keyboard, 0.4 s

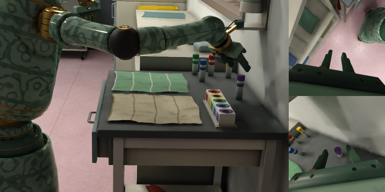R 333 351 1403, 58 66 47, 62 1 -78, 58. L -231 337 1914, 15 99 8, -87 17 -47, 30. Base. Camera 1258, 1 32 95, 100 -3 0

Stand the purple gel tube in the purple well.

R> d6 f2 w4 q1
